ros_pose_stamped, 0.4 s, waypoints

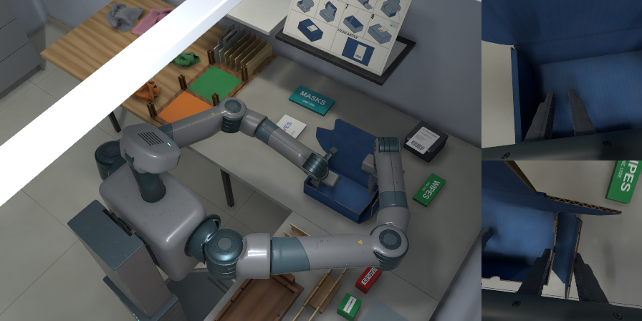R 662 -374 119, 0 -3 -100, 9 -100 3, 40. L 648 -177 18, 41 4 -91, 9 -100 0, 24. Base. Camera -239 -719 1598, 38 45 -81, 67 -73 -8
right_pose: {position: {x: 0.6625, y: -0.3736, z: 0.1194}, orientation: {x: 0.999, y: 0.043, z: 0.000, w: 0.015}}
right_gripper: {position: 0.0399}
left_pose: {position: {x: 0.6477, y: -0.1770, z: 0.0185}, orientation: {x: -0.977, y: -0.046, z: -0.208, w: 0.009}}
left_gripper: {position: 0.0243}
base: {forward: 0.0000, left: 0.0000, turn_left: 0.000}

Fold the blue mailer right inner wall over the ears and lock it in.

right_pose: {position: {x: 0.6758, y: -0.4561, z: 0.1647}, orientation: {x: 0.998, y: 0.039, z: 0.025, w: -0.049}}
right_gripper: {position: 0.0469}
left_pose: {position: {x: 0.6482, y: -0.1766, z: 0.0102}, orientation: {x: -0.977, y: -0.045, z: -0.207, w: 0.009}}
left_gripper: {position: 0.0242}
base: {forward: 0.0000, left: 0.0001, turn_left: 0.000}
